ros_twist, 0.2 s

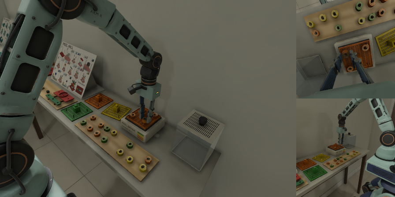R 519 -32 922, 0 0 -100, 1 100 0, 31. Base. Camera 43 -376 1401, 69 49 -54, 62 -78 8

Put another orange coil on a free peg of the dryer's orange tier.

twist: {linear: {x: -0.003, y: 0.003, z: -0.063}, angular: {x: 0.00, y: 0.00, z: 0.00}}
gripper: {position: 0.027}
cmd_vel: {linear: {x: 0.000, y: 0.000}, angular: {z: 0.00}}
